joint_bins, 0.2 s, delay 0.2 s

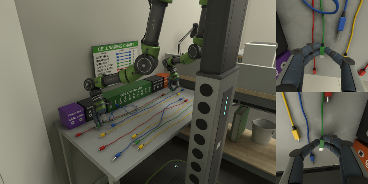R joints 18 0 73 -14 -107 -19, 365 -343 831, 7 -5 -100, 100 4 7, 7, tips 0 -14 145, 12 11 146, -12 11 146. L joints 28 4 69 -19 -103 -27, 361 411 830, 7 5 -100, -100 3 -7, 8, tips 0 14 144, 12 -12 146, -12 -11 146. Torso joints 826. Base. Camera -441 893 1397, 65 -65 -38, -71 -70 -2

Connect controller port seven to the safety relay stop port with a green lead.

128 128 129 128 128 128 0 128 127 128 128 129 129 128 128 128 128 128 129 128 128 128 0 128 128 128 128 128 128 128 128 128 128 128 128 128
